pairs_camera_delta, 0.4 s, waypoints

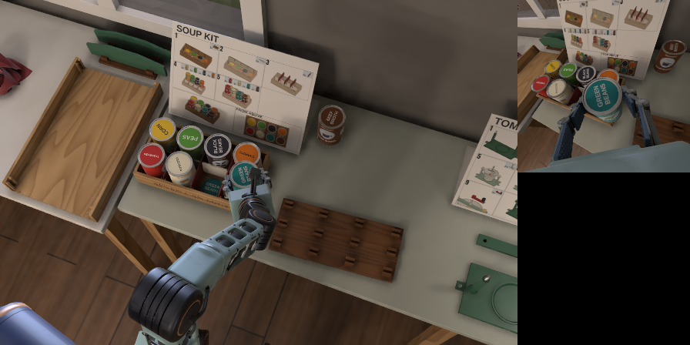R -33 16 1499, -11 -37 92, 98 -21 3, 74. Camera 1575, -6 -40 -92

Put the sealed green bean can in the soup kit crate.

position x=-103 y=-30 z=+37 rotation rx=-0.9 ry=-5.9 rz=-12.3 grip=-10
